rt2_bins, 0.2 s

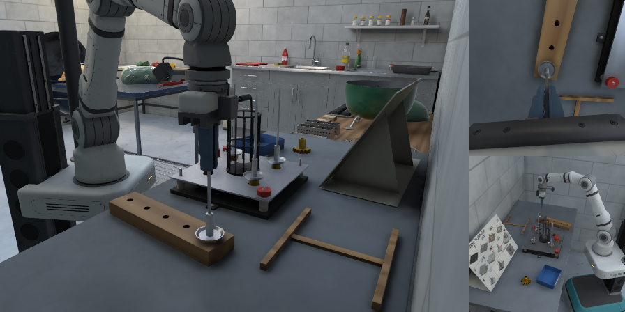R 469 -409 163, 0 0 -100, 28 96 0, 5. Base. Camera 565 -950 356, -9 94 -31, 99 10 1

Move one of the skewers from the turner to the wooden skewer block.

0 128 128 128 128 128 128 203 128 128 128
